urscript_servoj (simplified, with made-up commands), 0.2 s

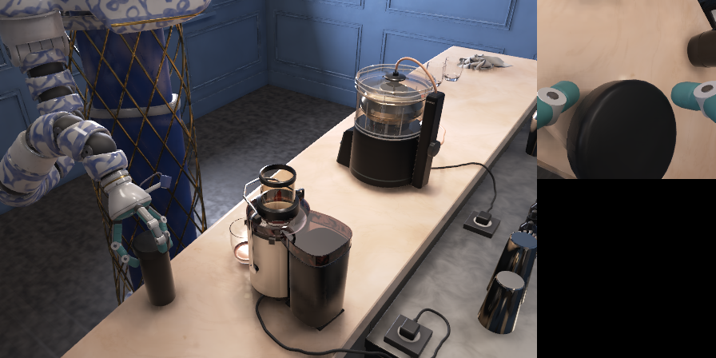R joints -32 14 30 31 69 -34 87, 737 152 145, 53 41 -74, 83 -45 33, 77, tips 0 -47 146, 39 23 146, -40 23 146. Torso joints 713. Camera 1512 320 802, -84 8 -54, 11 99 -2
servoj([-0.5507, 0.2383, 0.5293, 0.5462, 1.1980, -0.6015, 1.5270])
rq_move(118)
set_thumb([0.000, -0.047, 0.146])
set_index([0.039, 0.023, 0.146])
set_middle([-0.040, 0.023, 0.146])
set_torso([0.713])

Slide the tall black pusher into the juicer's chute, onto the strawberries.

rq_move(135)
set_thumb([0.000, -0.042, 0.146])
set_index([0.035, 0.020, 0.146])
set_middle([-0.035, 0.020, 0.146])
